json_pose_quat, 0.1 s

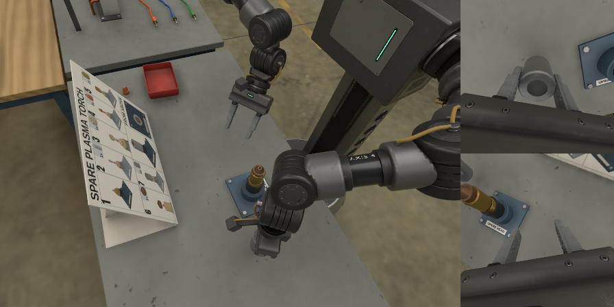R 533 17 984, 52 31 -80, 51 -86 0, 58. L 632 308 929, 0 0 -100, -66 -75 0, 51. Camera 849 409 1629, -33 -43 -84, -86 50 8
{"right": {"position": [0.533, 0.017, 0.984], "rotation": [0.084, -0.914, -0.251, -0.307], "gripper": 0.058}, "left": {"position": [0.632, 0.308, 0.929], "rotation": [0.000, -0.936, 0.351, 0.002], "gripper": 0.051}}

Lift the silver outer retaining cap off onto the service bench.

{"right": {"position": [0.538, 0.063, 1.000], "rotation": [0.096, -0.904, -0.276, -0.313]}, "left": {"position": [0.633, 0.310, 0.902], "rotation": [0.002, -0.935, 0.355, 0.000], "gripper": 0.041}}
